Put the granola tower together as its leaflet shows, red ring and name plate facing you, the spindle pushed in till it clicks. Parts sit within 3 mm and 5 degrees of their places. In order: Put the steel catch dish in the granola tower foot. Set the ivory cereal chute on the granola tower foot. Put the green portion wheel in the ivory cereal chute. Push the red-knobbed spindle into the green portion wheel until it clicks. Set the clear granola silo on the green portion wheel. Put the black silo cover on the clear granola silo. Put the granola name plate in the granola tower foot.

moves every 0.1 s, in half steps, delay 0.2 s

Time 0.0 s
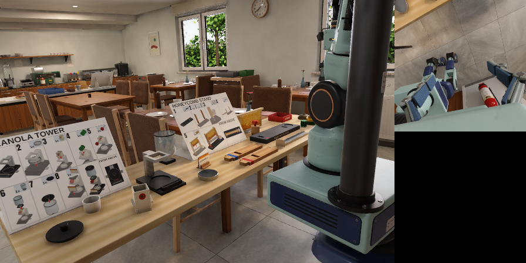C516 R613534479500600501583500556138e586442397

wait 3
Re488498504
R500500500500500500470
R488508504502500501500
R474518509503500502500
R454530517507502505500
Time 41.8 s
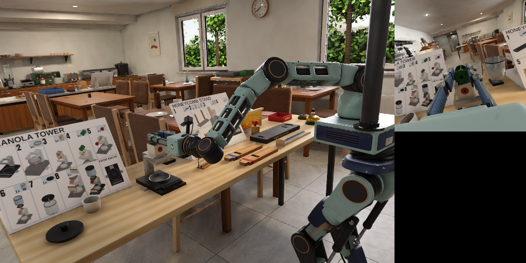C516 R458572507432500573573501568035e564521496

R500512500
R500506500501500501500
hold
hold
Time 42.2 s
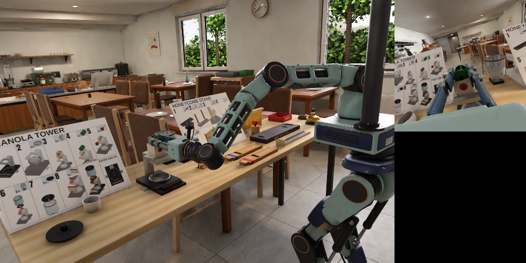C516 R458576507432498573573501568035e564525495

R500500500500500500523
hold
hold
hold
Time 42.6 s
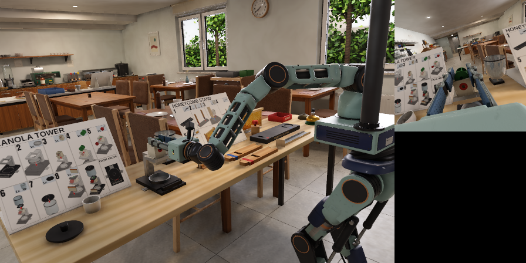C516 R458576507432497573573501568042e564525495

hold
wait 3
R506482497
R516468499499500499500
R533470524490502495500
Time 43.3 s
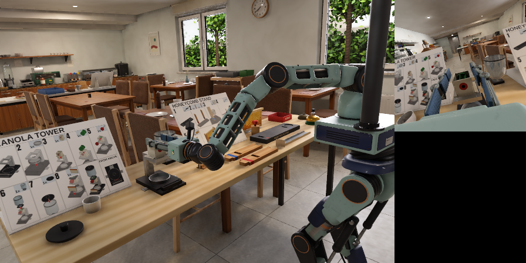C516 R458576507432497573573501568059e564525495

R549482552485506492500
R559494574482508490500
R561502582479506487500e514420582
R564506585478508488500e521426587
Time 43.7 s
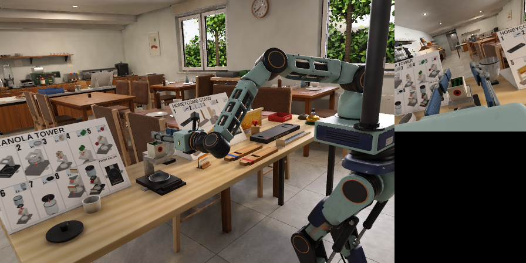C516 R465570512433504574574503567059e564511502

R565506587478508488500
R564508585479508487500
R564508585479508487500
R565508587476508487500
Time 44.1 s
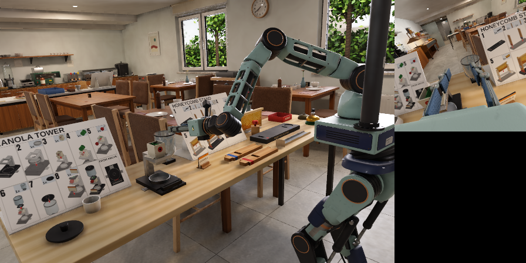C516 R479571530436522574577507564059e569494520

R564508585476508487500
R565508587478508485500e556448568
R564508583479508487500e559454565
R563508584478508488500
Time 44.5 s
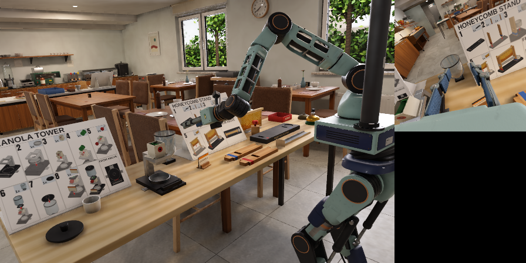C516 R494573548443540572580510559059e580480535

R564508585478508488500
R565508584479506487500
R565508584479506487500
R564508583479508487500
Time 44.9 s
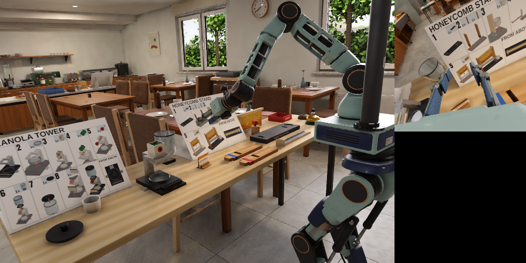C516 R508574567450556567584511553059e594470548

R564508583476508487500e567472533
R564508583476506487500e566478532
R565506584479506487500e559482524
R564508583479506487500e553488524
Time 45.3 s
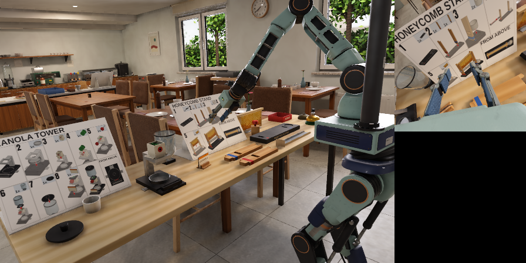C516 R522576585460571558588511547059e609462555

R563508581478506488500e551496531
R563508584479506489500e551506543
R564506583481506488500
R564508583479506487500
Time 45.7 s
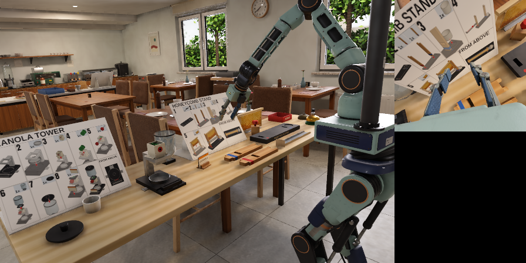C516 R537578603469583547591511541059e622460561

R564508583479506487500
R564508583478506488500
R563508581478504488500
R564508583479504487500
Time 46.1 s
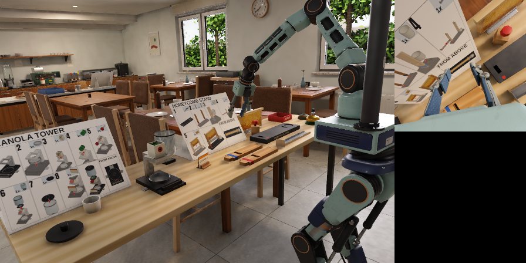C516 R551579622479592534593508535059e634465574

R564508583479506487500
R564508583481506488500
R563508581481506488500
R559508577481506488500
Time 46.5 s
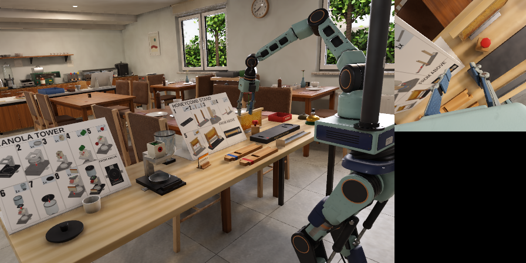C516 R566581640489598518595505530059e643477587

R552508569483504488500
R540506551489504491500
R525502532495502494500
R512500516
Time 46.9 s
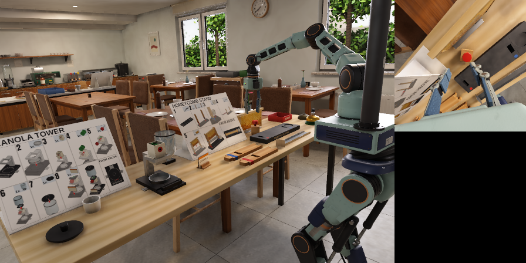C516 R579583656498600503597502526059e643491596

R503500506
hold
hold
hold
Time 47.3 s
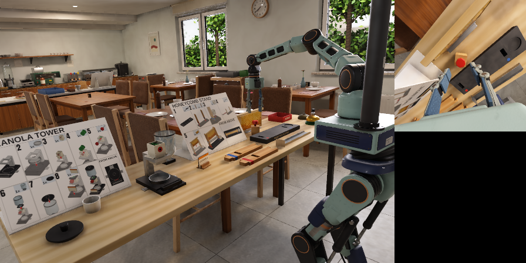C516 R583583661500600500597500525059e641495598

R501518504500502500500
R503538506
R501552504
R501556501
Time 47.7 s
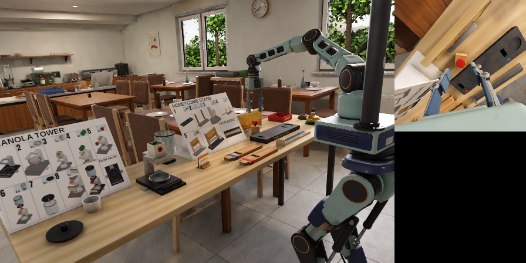C516 R583584661500600500597500524059e641496598

R500556500
R501550499e494516505
R500536500
R500524500
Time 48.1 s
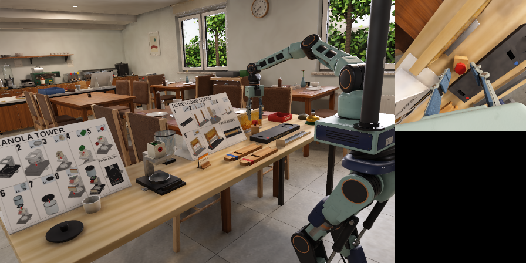C516 R583596662500600500597500524059e641502600

R500512500
hold
hold
R500498500500500500460
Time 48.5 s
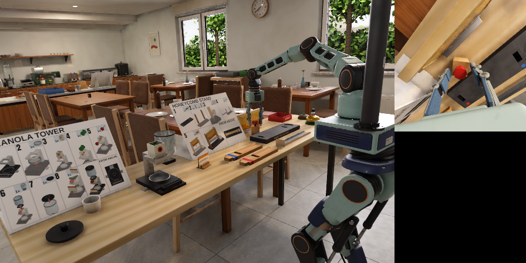C516 R583602662500600500597500524059e640504601

hold
hold
hold
hold
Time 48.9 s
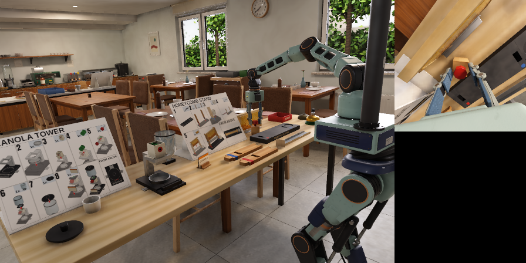C516 R583602662500600500597500524042e640504601

hold
hold
hold
hold
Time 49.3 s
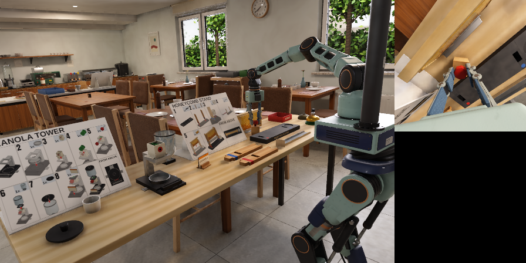C516 R583602662500600500597500524034e640504601

hold
R500482500
R500462500
R500442500
R500436500501500501500
R501444499510498505500
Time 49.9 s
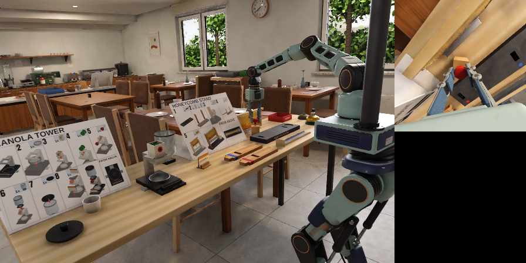C516 R583598662500600500597500524034e640502600

R503460492518494510500
R495472472525492515500
R483482450526492516500
R470488424526492516500
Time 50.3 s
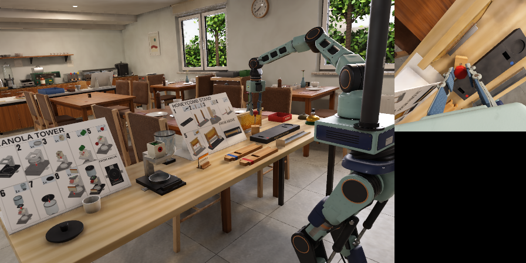C516 R583586661496600508596502526034e646491596

R462488410525492515500
R460488403522492512500e474416426
R459490401519494512500e456424421
R458492403518494510500
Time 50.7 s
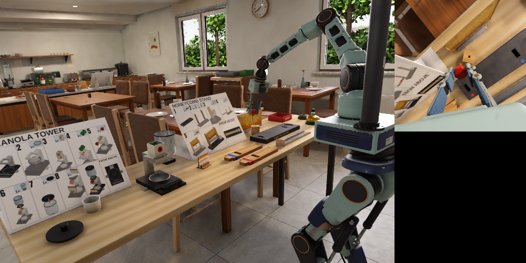C516 R577583646483594529594507533034e652473584

R459492404517494509500
R459492404515496510500
R462494407514496509500
R460494408515496508500e474486464
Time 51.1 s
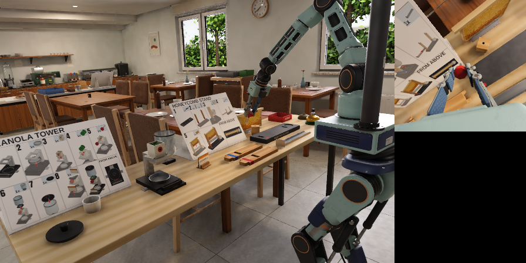C516 R568581625474587542592509539034e640457565

R457494408515496508500
R455492405515496510500
R455494405515496510500
R455496405515496510500
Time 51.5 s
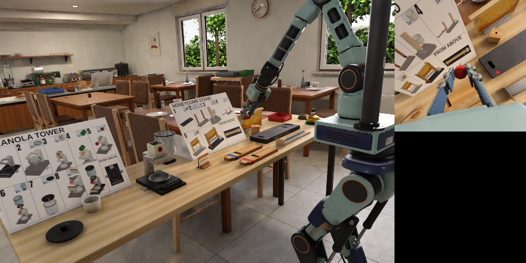C516 R559579604467580551590509543034e632453556

R455496405515496510500
R455498405515496508500e436524499
R455498405515494508500
R455498408517494509500
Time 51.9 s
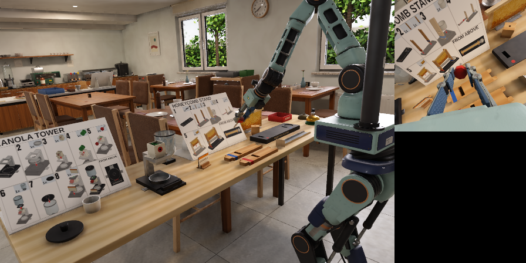C516 R548578583460570559588511547034e622455553

R453498407517494509500
R450500407515496510500
R449502408515496510500e412552462
R449502408517494509500e414556455
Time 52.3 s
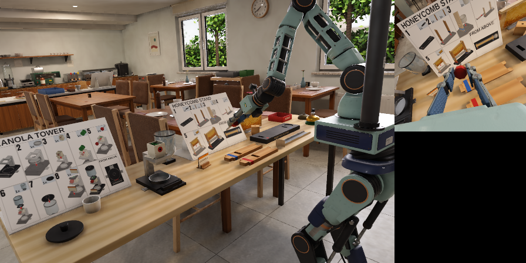C516 R538577562453560565585510552034e605462550

R449502411517494509500e421556442
R446502411517494509500e428558433
R445504409517494509500e436560426
R443506411517494509500e441562423
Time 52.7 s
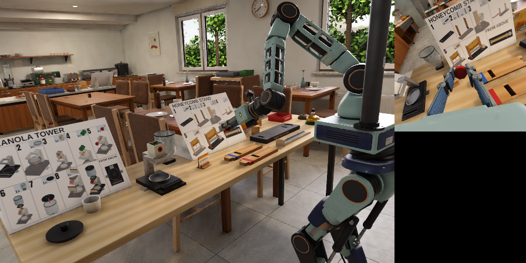C516 R527578542447548570583509556034e586474540

R439506412517494512500e449564422
R436508415517492512500e459564421
R436508417518492510500e467564421
R433508420518492510500e474566423
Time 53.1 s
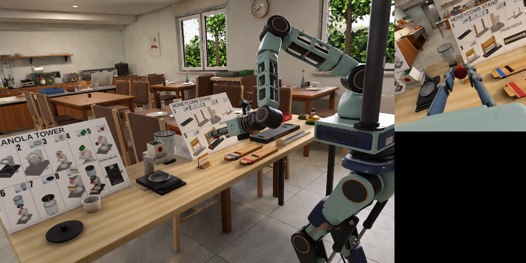C516 R513579522442534574580507559034e573488523

R429510421518492510500e480568423
R426512427518492510500e487570425
R421512431518492510500e491578426
R421512437517492509500
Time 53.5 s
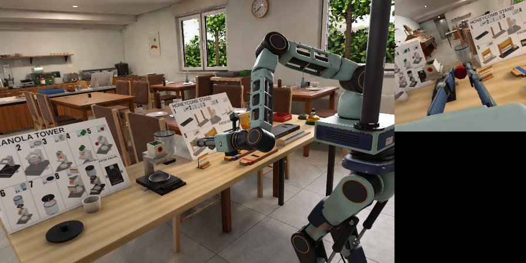C516 R499581504437519576577504563034e566503505

R428512444514492509500
R445508459513492507500
R463506472507492504500
R479502487503494503500
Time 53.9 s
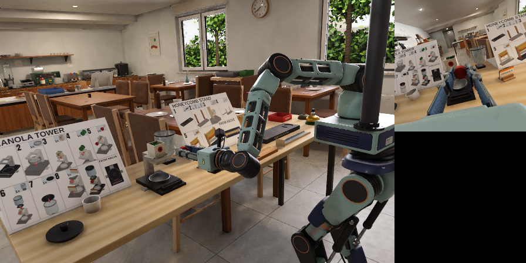C516 R482584490434505575575501566034e566520489

hold
hold
hold
hold
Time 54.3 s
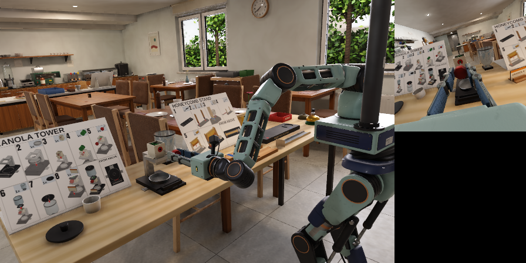C516 R477584486432500573573501568034e566526485

R491498508
R481498515
R483498516
R487500512
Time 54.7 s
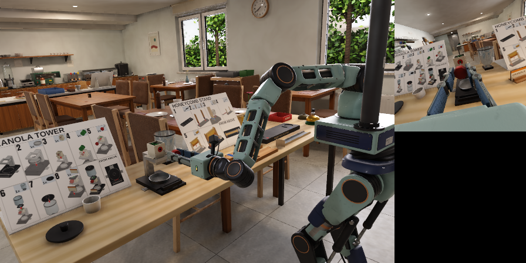C516 R476584487432500573573501568034e566526486

R490500510
R490500510
R488500511
R487500512
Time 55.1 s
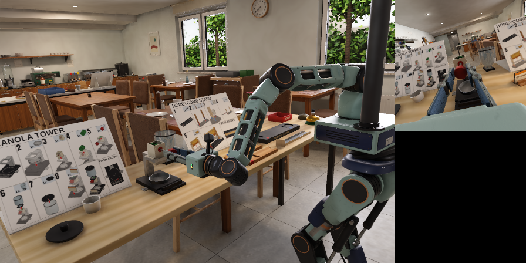C516 R473584490432500573573501568034e566526487

R491500508
hold
hold
hold
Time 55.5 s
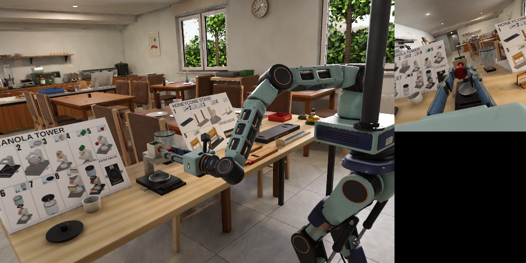C516 R471584492432500573573501568034e565527488

R500500503
R491500511
R482500519
R478500523
R477500522
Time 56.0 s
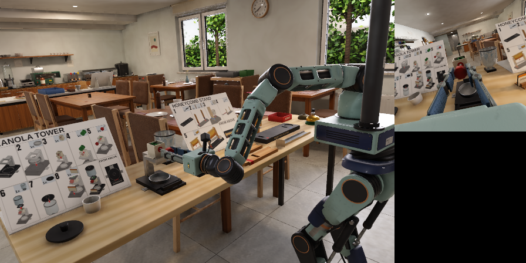C516 R470584493432500573573501568034e565527489

R481500518
R488500514
R493500510
R493500507
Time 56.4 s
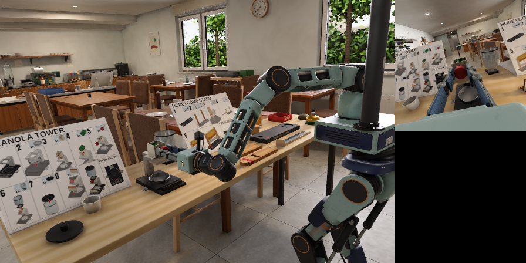C516 R465584498432500573573501568034e564528491

R493500507
hold
hold
R499500501
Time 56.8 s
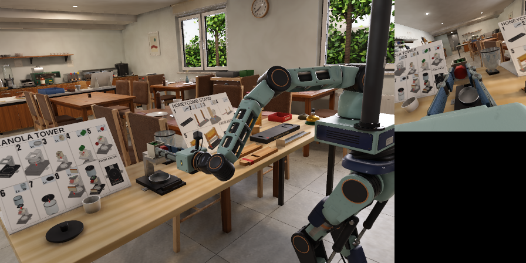C516 R465584499432500573573501568034e564528492

R501500499
R504500496
R506500495
hold
hold
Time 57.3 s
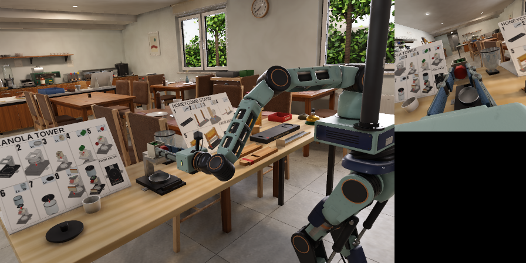C516 R465584499432500573573501568034e564528492

hold
R500500497
R499500499500500500522
hold
R500500500
hold
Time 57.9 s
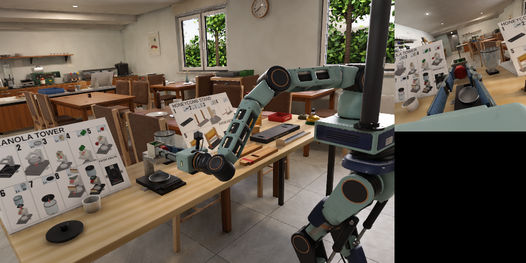C516 R465584499432500573573501568036e564528491

hold
hold
R512500489
R528500477499500499540
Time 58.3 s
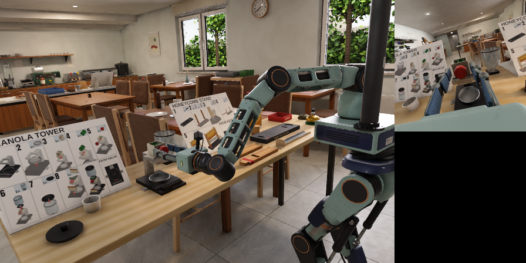C516 R465584499431500573573501569056e564528491

R546494476496504498540
R558486489493510498540
R565476519487518498540
R568468552484526498540
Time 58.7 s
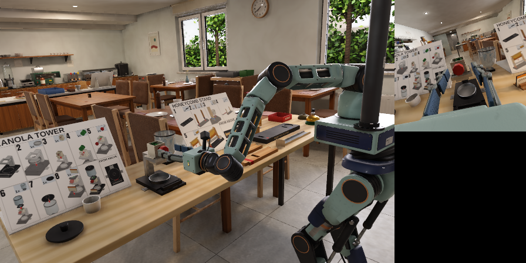C516 R472583495433502574574502567072e565525490

R561464574482528498538
R553466582480530497500e506432550
R544468590479532495500e508436550
R535472593479530495500
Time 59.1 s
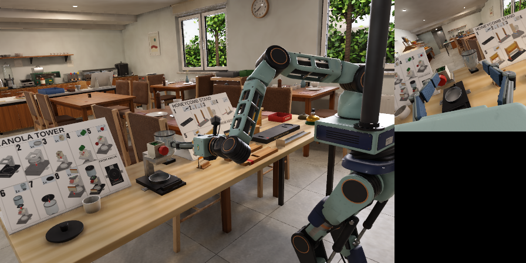C516 R486576506446513583584508553127e565512498

R530476599480530497500
R525480600480530497500
R522484600480530497500
R518488598480528497500
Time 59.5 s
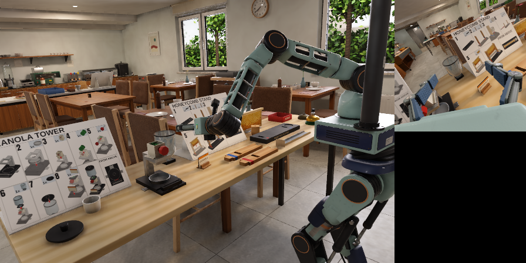C516 R494570526466528590594512532130e567499511

R516494590482526495500
R512496577486522497500
R507498554490516498500
R506500536493510498500
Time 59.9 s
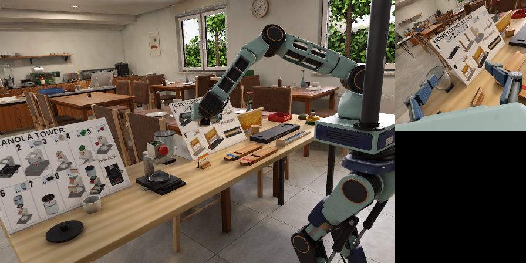C516 R498568547485541590599513511130e570493525

R502500517
hold
R500500500500500500500
hold
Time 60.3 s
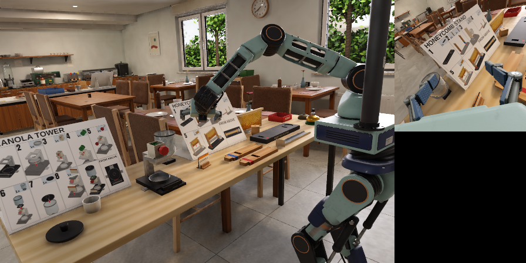C516 R499568554491545589599512504130e571492530

hold
B500502500
B499506500
B499511500
B498515500
B498518500
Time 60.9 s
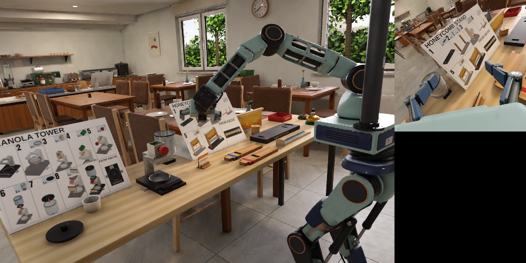C516 R499568553491545589599512504130e570492529

B498522500
B497525500
B497528499
B497530499
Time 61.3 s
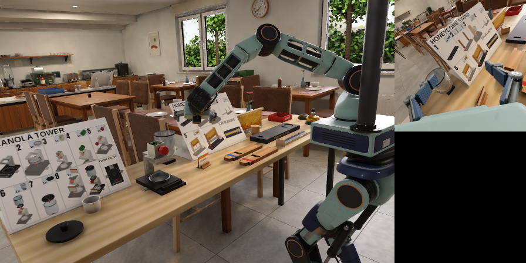C516 R493568548491545589599512504130e564492524

B496533500
B496535500
B496536500
B496537500
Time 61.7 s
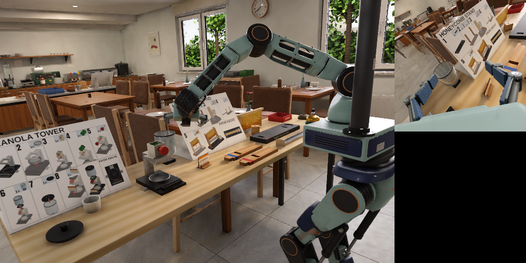C516 R482568539491545589599512504130e554492515

B496537500
B496537499
B496536499
B496536500
